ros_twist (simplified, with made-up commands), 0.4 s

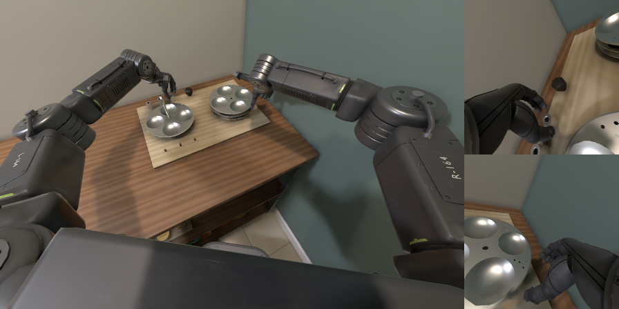R 660 -12 79, 6 16 -99, 94 -35 0, 60, tips 13 4 105, 18 76 106, 3 76 105, -10 76 102, -23 77 91. L 693 351 49, 0 0 -100, -100 4 0, 32, tips 13 -17 104, 20 -61 105, 5 -62 105, -8 -34 55, -18 -33 50. Base. Camera 125 11 499, 55 7 -83, 13 -99 0

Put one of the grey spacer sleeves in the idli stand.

right_twist: {linear: {x: 0.000, y: 0.000, z: 0.000}, angular: {x: 0.00, y: 0.00, z: 0.00}}
right_gripper: {position: 0.060}
right_thumb: {thumb_x: 0.000, thumb_y: 0.000, thumb_z: 0.000}
right_index: {index_x: 0.000, index_y: 0.000, index_z: 0.000}
right_middle: {middle_x: 0.000, middle_y: 0.000, middle_z: 0.000}
right_ring: {ring_x: 0.000, ring_y: 0.000, ring_z: 0.000}
right_little: {little_x: 0.000, little_y: 0.000, little_z: 0.000}
left_twist: {linear: {x: 0.000, y: -0.001, z: -0.032}, angular: {x: 0.00, y: 0.00, z: 0.00}}
left_gripper: {position: 0.013}
left_thumb: {thumb_x: 0.000, thumb_y: -0.012, thumb_z: 0.000}
left_index: {index_x: 0.000, index_y: 0.012, index_z: 0.001}
left_middle: {middle_x: 0.000, middle_y: 0.015, middle_z: 0.001}
left_ring: {ring_x: 0.000, ring_y: 0.000, ring_z: 0.000}
left_little: {little_x: 0.000, little_y: 0.000, little_z: 0.000}
cmd_vel: {linear: {x: 0.000, y: 0.000}, angular: {z: 0.000}}
